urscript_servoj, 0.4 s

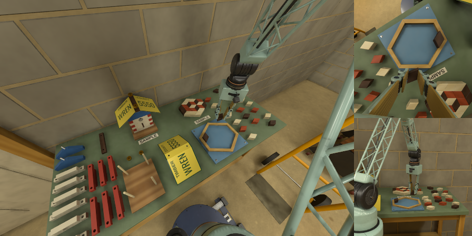R joints -25 31 119 -1 30 3, 624 273 92, 2 0 -100, -38 92 0, 33. Torso joints 47. Base. Camera 45 251 671, 54 34 -77, 53 -85 0
servoj([-0.4330, 0.5326, 2.0736, -0.0098, 0.5177, 0.0509])
rq_move(207)
set_torso([0.047])
set_base([0.000, 0.000, 0.0000])

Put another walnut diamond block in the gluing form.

servoj([-0.4788, 0.4655, 2.2314, -0.0020, 0.4440, -0.2062])
rq_move(218)
set_base([0.000, 0.000, 0.0001])
